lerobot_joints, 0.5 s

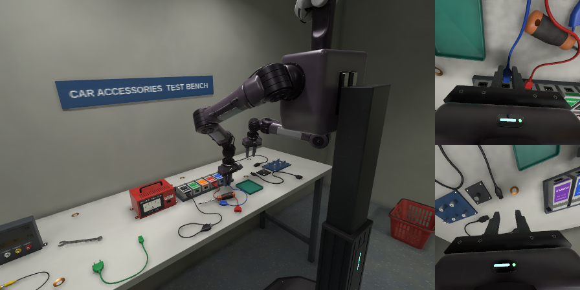R joints 13 3 -22 91 -27 -91 64, 519 -87 153, 23 -6 -97, 26 97 0, 34. L joints 62 27 -101 75 -54 -24 136, 485 128 40, 13 1 -99, -4 100 0, 18. Torso joints 944. Base. Camera -402 769 610, 80 -53 -29, -57 -82 -5
{"right_j1.pos": 12.9, "right_j2.pos": 3.3, "right_j3.pos": -21.5, "right_j4.pos": 91.5, "right_j5.pos": -27.4, "right_j6.pos": -91.2, "right_j7.pos": 63.6, "right_grip.pos": 31, "left_j1.pos": 62.0, "left_j2.pos": 26.7, "left_j3.pos": -101.5, "left_j4.pos": 75.3, "left_j5.pos": -54.4, "left_j6.pos": -24.1, "left_j7.pos": 136.4, "left_grip.pos": 16, "t1.pos": 944.3, "forward.pos": 0.0, "left.pos": 0.0, "turn_left.pos": 0.0}

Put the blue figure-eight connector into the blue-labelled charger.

{"right_j1.pos": 12.9, "right_j2.pos": 3.3, "right_j3.pos": -21.5, "right_j4.pos": 91.5, "right_j5.pos": -27.4, "right_j6.pos": -91.2, "right_j7.pos": 63.6, "right_grip.pos": 31, "left_j1.pos": 62.1, "left_j2.pos": 26.1, "left_j3.pos": -101.2, "left_j4.pos": 74.1, "left_j5.pos": -54.5, "left_j6.pos": -23.6, "left_j7.pos": 135.9, "left_grip.pos": 0, "t1.pos": 944.3, "forward.pos": 0.0, "left.pos": 0.3, "turn_left.pos": 0.0}
